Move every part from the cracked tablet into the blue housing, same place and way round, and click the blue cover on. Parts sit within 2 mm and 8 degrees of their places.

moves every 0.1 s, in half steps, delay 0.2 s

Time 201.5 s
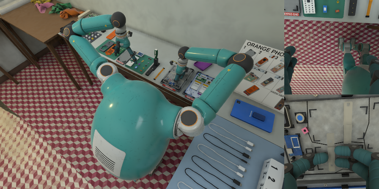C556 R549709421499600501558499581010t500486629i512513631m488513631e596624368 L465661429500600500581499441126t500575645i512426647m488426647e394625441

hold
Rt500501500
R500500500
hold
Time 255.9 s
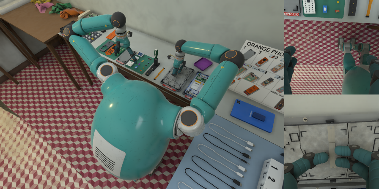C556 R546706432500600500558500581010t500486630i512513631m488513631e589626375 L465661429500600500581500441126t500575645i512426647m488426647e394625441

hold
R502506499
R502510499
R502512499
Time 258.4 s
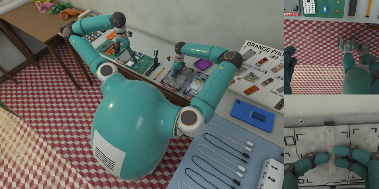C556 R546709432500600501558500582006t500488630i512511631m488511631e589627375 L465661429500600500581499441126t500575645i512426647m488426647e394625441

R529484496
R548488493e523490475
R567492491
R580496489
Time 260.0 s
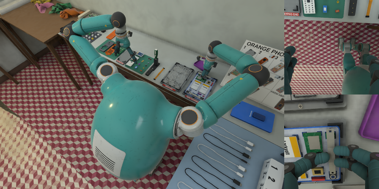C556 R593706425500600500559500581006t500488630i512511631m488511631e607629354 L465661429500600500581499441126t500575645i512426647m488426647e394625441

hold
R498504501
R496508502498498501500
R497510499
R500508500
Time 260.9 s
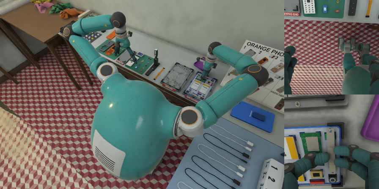C556 R593708425500600500558500581006t500488630i512511631m488511631e607630355 L465661429500600500581499441126t500575645i512426647m488426647e394625441

Rt500504498i500497499
Rt500502499i500499499m500498499
Rt500499500i500501500m500501500
Rt500498500i500502500m500502500
hold
Rt500498500
hold
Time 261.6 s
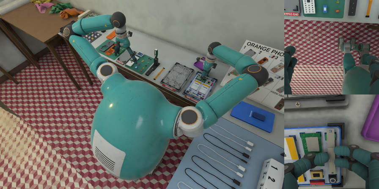C556 R593708425500600500558500582010t500486630i512513631m488513631e607630355 L465661429500600500581499441126t500575645i512426647m488426647e394625441

R500496500
R500494500
R500490500
R500490500
R500492500
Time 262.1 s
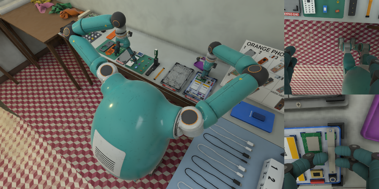C556 R593707425500600500558500581011t500485630i512513631m488513631e607629355 L465661429500600500581499441126t500575645i512426647m488426647e394625441

hold
hold
R490494503500494500500
R478488505500488500500
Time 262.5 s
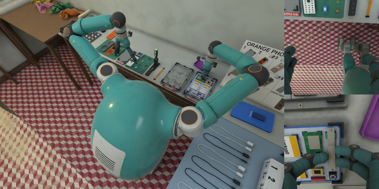C556 R592706425500600500558500582011t500485630i512513631m488513631e607629354 L465661429500600500581499441126t500575645i512426647m488426647e394625441

R457488508500476500500
R438492511500464500500
R419496512500452500500e474490533
R404498515500444500500
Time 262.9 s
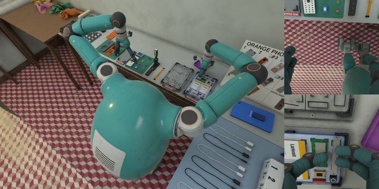C556 R584704427500600500543500590011t500485630i512513631m488513631e605628357 L465661429500600500581499441126t500575645i512426647m488426647e394625441

R399498518500440500500
R399500518500438500500
R398502516500440500500
R399502518500440500500e451502550
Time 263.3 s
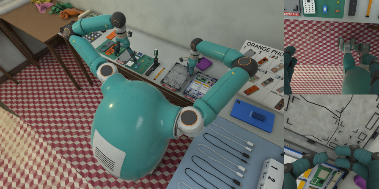C556 R562703430500600500499500600011t500485630i512513631m488513631e598628367 L465661429500600500581499441126t500575645i512426647m488426647e394625441

R397500519499440503500e445502550
R397498519499440503500
R399500518500440500500
R401500517502440499500
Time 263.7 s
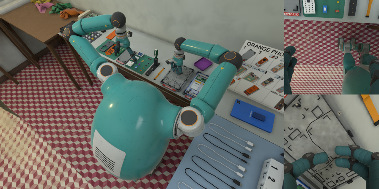C556 R540703434500600499455500589011t500485630i512513631m488513631e586629378 L465661429500600500581500441126t500575645i512426647m488426647e394625441

R409506515501446502500
R421514513501454502500e445514533
R448524508500470500500
R475526504500484500500
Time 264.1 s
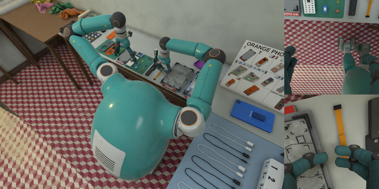C556 R520705437500600500423500564011t500485630i512513631m488513631e573632387 L465661429500600500581500441126t500575645i512426647m488426647e394625441

R492524502
R500516500
R500508500
R500502500
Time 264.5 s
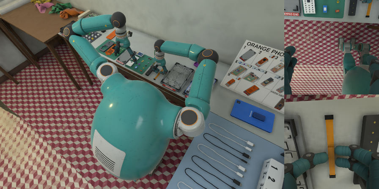C556 R517710438500600500419500558011t500485630i512513631m488513631e570635389 L465661429500600500581500441126t500575645i512426647m488426647e394625441

hold
hold
R501504502
R504508503
R504510503502500499500
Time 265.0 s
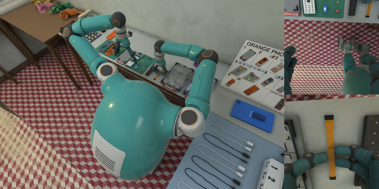C556 R517710438500600500419500558011t500485630i512513631m488513631e570636389 L465661429500600500581499441126t500575645i512426647m488426647e394625441

R501508502
hold
hold
hold
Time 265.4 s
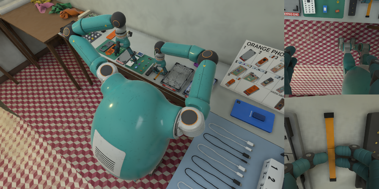C556 R517712438500600501419500558011t500485630i512513631m488513631e570636389 L465661429500600500581499441126t500575645i512426647m488426647e394625441

Rt500506500i500495500m500495500
hold
Ri500495500m500495500
Rt500501499i500499499m500499499
Rt500503496i500497497m500497497
Rt500505495i500496496m500496496
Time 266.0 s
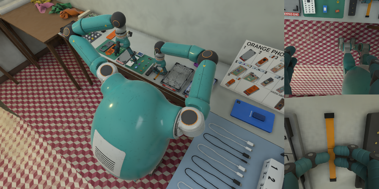C556 R517711438500600501419500558006t500488631i512511632m488511632e570636389 L465661429500600500581499441126t500575645i512426647m488426647e394625441

R500500500i500496497m500495497
R500494500i500496498m500496498
R500488500
R500482500
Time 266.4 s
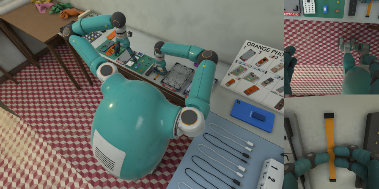C556 R517712438500600500419500558006t500488630i512511630m488511631e570636389 L465661429500600500581499441126t500575645i512426647m488426647e394625441

R504476498
R514470493
R533472481e534478478
R557482467e553480468
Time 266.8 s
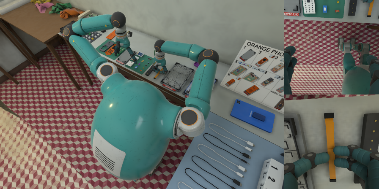C556 R518707438500600501419500558006t500488630i512511631m488511631e572634388 L465661429500600500581499441126t500575645i512426647m488426647e394625441

R575492457e569482456
R585498450e577490448
R588500448e576492441
R590502448e571494437
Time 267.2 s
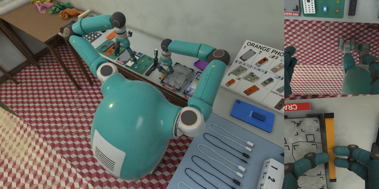C556 R531704430500600501419500558006t500488630i512511631m488511631e586630378 L465661429501600500581499441126t500575645i512426647m488426647e394625441

R591500449e568498432
R590500448e562496428
R588500448
R588500448
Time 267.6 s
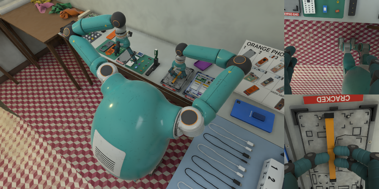C556 R551704419500600501419499558006t500488630i512511631m488511631e602629363 L465661429500600500581499441126t500575645i512426647m488426647e394625441

R585502450
R577502457
R562502464e526498440
R547506474e515498459
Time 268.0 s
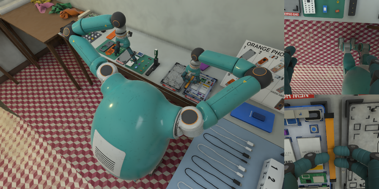C556 R569704408500600501419499558006t500488630i512511631m488511631e612630346 L465661429500600500581499441126t500575645i512426647m488426647e394625441

R530508485
R515508490
R506506495
hold
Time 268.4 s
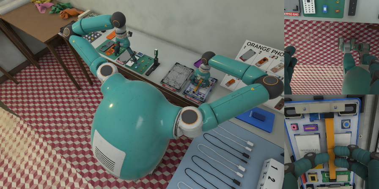C556 R579705403500600501419499558006t500488630i512511631m488511631e614630339 L465661429500600500581499441126t500575645i512426647m488426647e394625441

hold
R501500502
hold
R500502500
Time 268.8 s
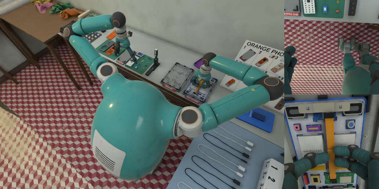C556 R579706402500600501419500558006t500488630i512511631m488511631e615630339 L465661429500600500581499441126t500575645i512426647m488426647e394625441

R502506499
R502508499
R502508499
R500506500
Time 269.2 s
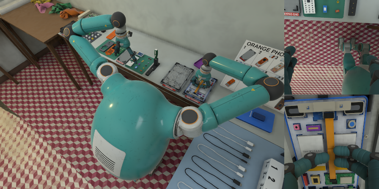C556 R579707402500600501419500558006t500488630i512511631m488511631e615631339 L465661429500600500581499441126t500575645i512426647m488426647e394625441

hold
hold
hold
hold
Rt500503498i500498499m500498499
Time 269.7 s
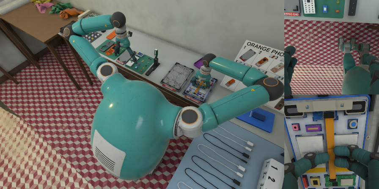C556 R579708402500600501419500558006t500488630i512511631m488511631e615631339 L465661429500600500581499441126t500575645i512426647m488426647e394625441

Rt500499500i500501500m500501500
Rt500498500i500502500m500502500
hold
hold
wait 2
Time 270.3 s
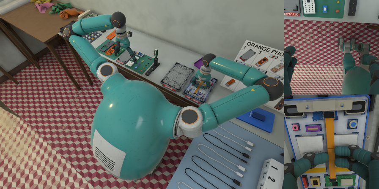C556 R579708402500600501419500558010t500486630i512513631m488513631e615631339 L465661429500600500581499441126t500575645i512426647m488426647e394625441

R500496500
R500492500
R500488500
R500476500
R500458500
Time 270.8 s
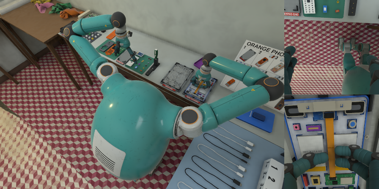C556 R579706402500600501419500558010t500486630i512513631m488513631e615630339 L465661429500600500581499441126t500575645i512426647m488426647e394625441

R500462500
R502482499
hold
hold
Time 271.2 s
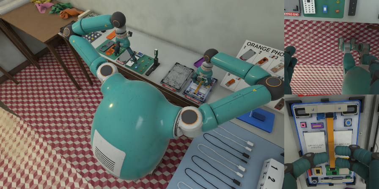C556 R579699402500600501419500558010t500486630i512513631m488513631e614628337 L465661429500600500581499441126t500575645i512426647m488426647e394625441

R502500499
R512500492t500491500i500509500m500509500
R527502482t500487501i500513500m500513500
R543502469498492501500e512500453
R553500459498482501500e512496440
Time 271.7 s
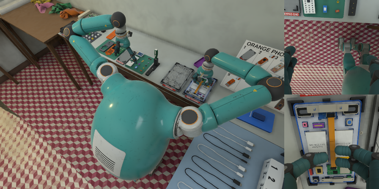C556 R581699401500600501419500558018t500482630i512517631m488517631e615628334 L465661429500600500581499441126t500575645i512426647m488426647e394625441

R565498451500464500500t500498499
R576500446500446500500t500499499
R579500444500438500500
R579500444500438500500
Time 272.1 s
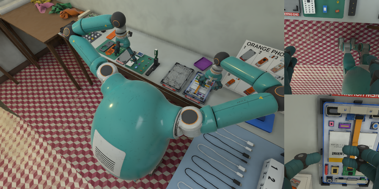C556 R594699392500600501409499541035t500473630i512526631m488526631e618629319 L465661429500600500581499441126t500575645i512426647m488426647e394625441

R578500442499438498500
R578500442499438498500
R577500445499436498500
R579500444497436499500
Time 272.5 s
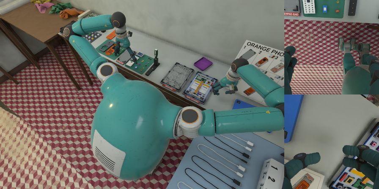C556 R611700379500600501400500495036t500473630i512526631m488526631e618631303 L465661429500600500581499441126t500575645i512426647m488426647e394625441

R578500442498438501500
R577502443500438500500
R578502442499436498500
R577500445499438498500
